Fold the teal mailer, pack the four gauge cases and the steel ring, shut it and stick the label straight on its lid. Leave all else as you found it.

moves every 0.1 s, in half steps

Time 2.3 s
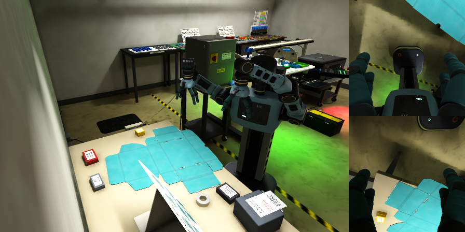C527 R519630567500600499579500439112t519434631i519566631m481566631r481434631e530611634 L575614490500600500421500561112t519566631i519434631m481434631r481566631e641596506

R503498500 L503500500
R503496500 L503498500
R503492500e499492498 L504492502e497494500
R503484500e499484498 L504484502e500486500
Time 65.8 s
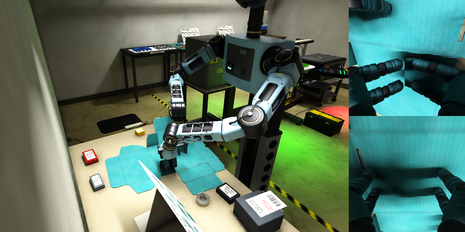C527 R503667493499600500539501408096t519444631i519556631m481556631r481444631e506589566 L488665460485591538535541416012t519515610i519487609m481487609r481514609e566590419

L495530513
L498510506t499499499
Rt500500501 L502470494e504482480
L508430481t499499500
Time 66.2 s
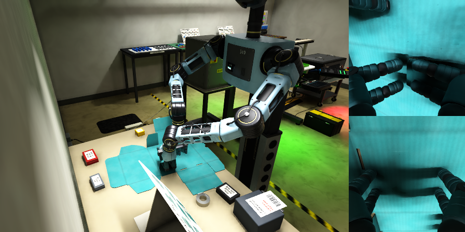C527 R503667493499600500539501408096t519444631i519556631m481556631r481444631e506589566 L488667461485591538536541416011t518514609i519487609m481487609r481513609e565591421

Rr500499500 L518400460t500499500
Ri500502501m500499501 L535392445
Rt500500499 L569410453502500501500
L603436469506500500500
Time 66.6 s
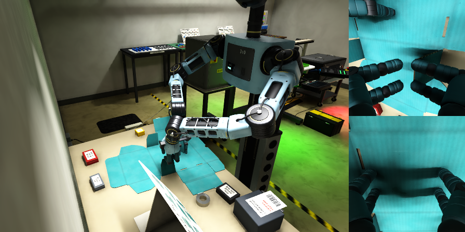C527 R503667493500600500539500408097t519444631i519557632m481556631r481444631e506589566 L492652454483591537535541416010t518513609i519487609m481487609r481513609e572585410

Ri500501500 L633466492508502501500
Ri500499500 L649488505510502502500
L656506509510502502500
Rt500500501 L657520506e621466457
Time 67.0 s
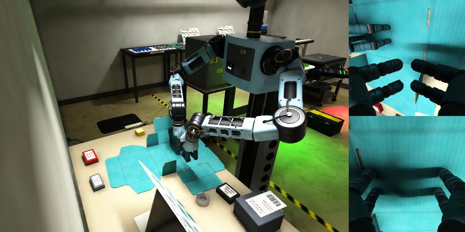C527 R503667493500600500539500408097t519444630i519557632m481556631r481443631e506589566 L510648453482590540535544417010t518513609i519487609m481487609r481513609e591582399

Ri500499500 L655532496
L654542487
L649550479
Ri500499499 L639556477
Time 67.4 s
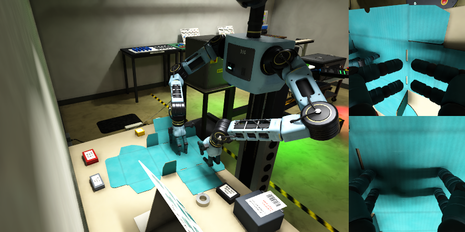C527 R503667493500600500539500408097t519443631i519556631m481555631r481443631e506589566 L534653452481589542534546418010t518513609i519487609m481487609r481513609e609575394

Rm500501500r500501500 L606568483
Rr500501501 L569578489
L536576497
L513564499501500498500
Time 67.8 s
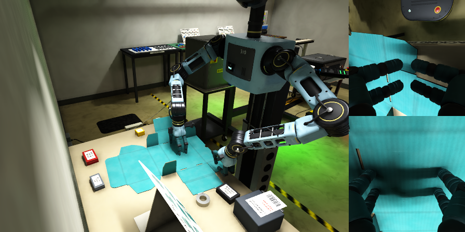C527 R503667493500600500539500408096t519443631i519556630m481555631r481443631e506589566 L551665449482588543534547418010t518513609i519487609m481487609r481513609e615574394

Rt500501500r500501500 L504546502
Ri500500501 L501530503
Rm500501500 L498516506
Rr500501500 L497506507
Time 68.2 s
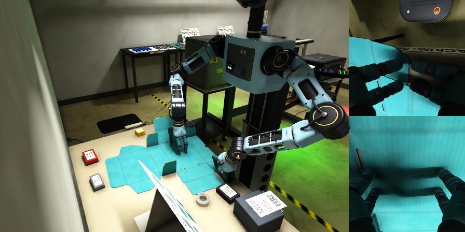C527 R503667493499600500539500408096t519444631i519556631m481556631r481444631e506589566 L552671449482588543534547419009t518512608i519487609m481487609r481513608e614577395

L496504509
L495502513t501501501
Rt500501501m500501500 L492502514
Rr500502501 L493502512t501502502r500501502
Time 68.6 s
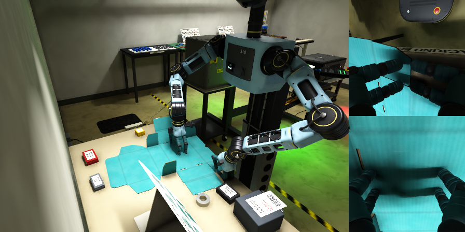C527 R503667493500600500539500408097t519444631i519556631m481556631r481444631e506589566 L551671450482589543534547418009t518512608i519487609m481487609r481512608e614578395

hold
L497502507r500502502
Lr500502502
Lt499502502
Lt499502502r500502502
hold
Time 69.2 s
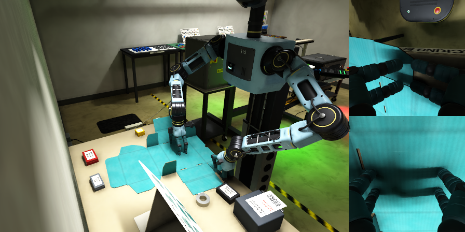C527 R503667493500600500539500408096t519444631i519556631m481556631r481444631e506589566 L551671451482589543534546418009t518513609i519487609m481487609r481513609e613578396

Rt500501500m500502500 L498502506t500502502
L498496506
L498488506
L497480507t500502502r500501502
L495472507
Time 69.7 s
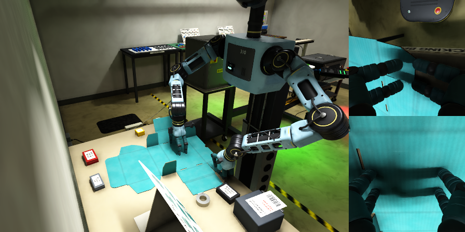C527 R503667493500600500539500408096t519444631i519556631m481556631r481444631e506589566 L551670451482588543534547418012t519515611i519487609m481487609r481515611e614577395

L494464509
L493460512t500499499
Ri500499500 L491458518r500498499
L488458523t500498498r500497498
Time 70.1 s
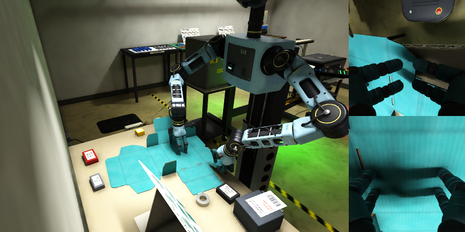C527 R503667493499600500539500408096t519444631i519556631m481556631r481444631e506589566 L550664452482589543535546419012t519515611i519487609m481487609r481516611e615575394

L487458527t500498498
Rr500502500 L485460533t500497498r500496498
L483464536
L481466542r500497499
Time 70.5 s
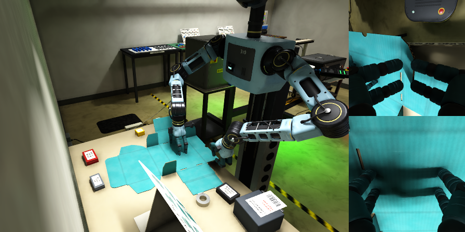C527 R503667493499600500539500408097t519444631i519556631m481556631r481444631e506589566 L548657457482589543535546418009t519512608i519487609m481487609r481513608e614574394

L480472544
L479476547
L478484549t500501501r500499501
Rr500502501 L478492549r500500501
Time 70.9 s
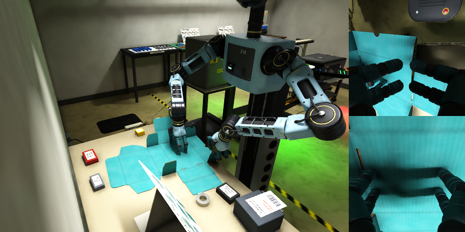C527 R503667493500600500539500408096t519444631i519556631m481556631r481444631e506589566 L545654463482588543535547419008t519511608i519487609m481487609r481511608e611577395

L478502549498500499500t500502502r500501502
L477510551496500498500e458538518
L476522555494500498500t500503503r500503503e450544523
L474532559493500497500t500504504
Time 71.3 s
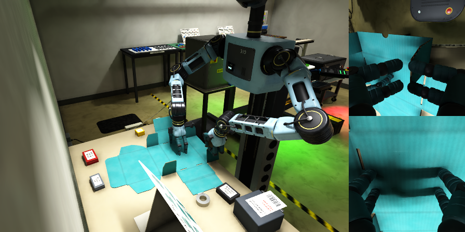C527 R503667493499600500539500408096t519444631i519556631m481556631r481444631e506589566 L542654471483589541535545418006t519509606i519487609m481487609r481508606e605582397

L475544557491500496500t500506505r500506505
Rm500501500 L476548555493500497500t500503502
L480548548
Ri500498501 L484552539t500499499r500500499
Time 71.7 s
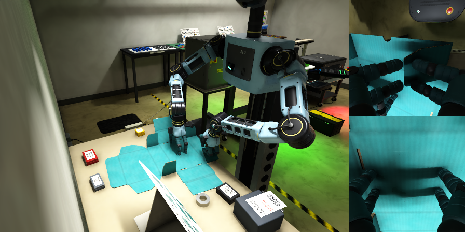C527 R503667493499600500539501408096t519444631i519557631m481556631r481444631e506589566 L539662479485591538535541416011t519514610i519487609m481487609r481514611e597591403

L488548530
L492542520t500499499
L495528513
L498510506r500500499
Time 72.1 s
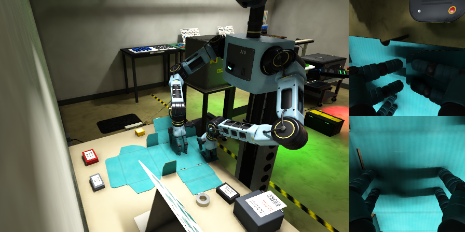C527 R503667493500600500539500408096t519444631i519557631m481556631r481444631e506589566 L537668482485591538535541416010t519513609i519487609m481487609r481513609e594595407

L502476496
L506440485
L513412469
Rm500501500 L519402454498500499500
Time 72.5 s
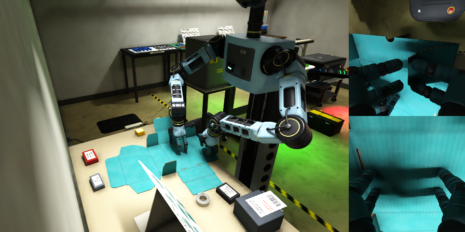C527 R503667493500600500539500408097t519444631i519557631m481557631r481444631e506589566 L538659479484591538535541416010t519513609i519487609m481487609r481513608e596592404

Rm500501500 L521412437489500495500
Ri500497501m500500501 L519430426476500490500r500500501
Rm500500501 L512460423464500483500
Rt500501501m500500501 L503484428454500479500
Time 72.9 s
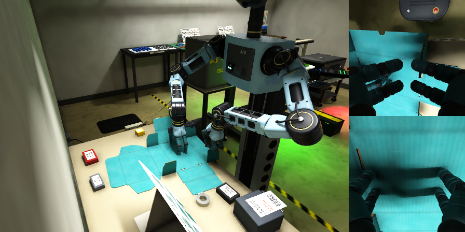C527 R503667493500600500539500408096t519444631i519556631m481556631r481444631e506589566 L542649468489596526537529412010t519513609i519487609m481487609r481513609e599584399

Rm500500499 L497498449462500482500
hold
L498500488
Rr500502501
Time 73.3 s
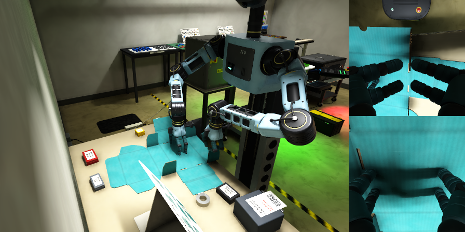C527 R503667493500600501539501408096t519444631i519556631m481556631r481444631e506589565 L541649463495599513539514409010t519513609i519487609m481487609r481513609e595584399

hold
Rm500500501
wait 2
Rt500501500 L497502503
hold
Rr500502500 L497502503
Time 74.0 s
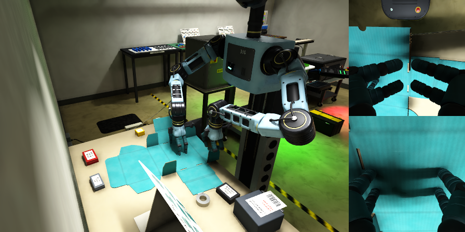C527 R503667493500600500539500408096t519444631i519556631m481556631r481444631e506589566 L541650463495599513539514409010t519513609i519487609m481487609r481513609e594584400

hold
hold
hold
R500520504 L496512498487500495500t500511500i500489500m500489500r500511500
R500524504 L495522496476500490500t500513501i500487501m500487501r500513501
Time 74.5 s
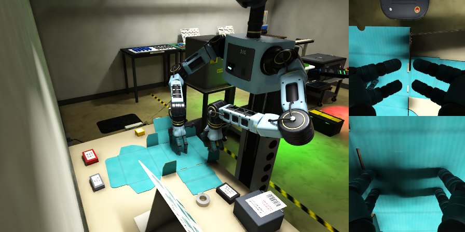C527 R503667493500600500539500408096t519444631i519556631m481556631r481444631e506589566 L541651463496599510539511408020t519519609i519482609m481483609r481518610e594585400

Ri500497500 L493532495474500489500
L495536496481500492500m500494501
Rt500502500i500498500 L498538499r500502500
L498538499
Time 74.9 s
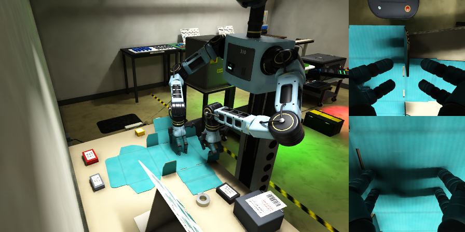C527 R503667493500600500539500408096t519443631i519556631m481556631r481443631e506589565 L540656462500600500539501408035t519526610i519474610m481475610r481526610e589588404

Rr500503501 L500528500
hold
Rt500502501i500498501
hold
hold
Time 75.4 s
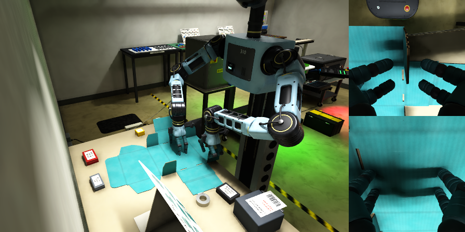C527 R503667493499600500539500408097t519443631i519556631m481556631r481444631e506589566 L541659462500600500539500408035t519526610i519474610m481474610r481526610e589589404

Rm500499500
Rt500503501
Rr500503502 L496500498
Ri500498501
Rt500503502
Rm500499501r500504502
